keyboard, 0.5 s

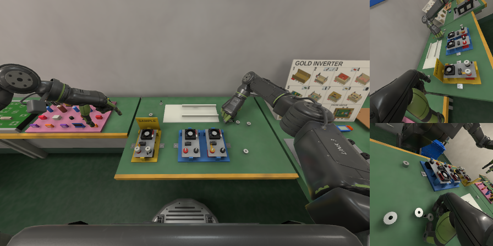R 241 508 440, 1 100 0, -76 0 -65, 16, tips 17 25 106, 17 68 107, 6 43 74, -10 40 66, -21 39 59. L -303 353 319, 0 100 0, -81 0 -58, 59, tips 15 4 124, 15 -97 125, 7 -44 74, -10 -40 66, -21 -39 59. Base. Head 0 50. Camera 500, 0 77 64, 100 0 0

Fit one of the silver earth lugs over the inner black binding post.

R> x9 thumb 0 7 0 index 1 -8 0
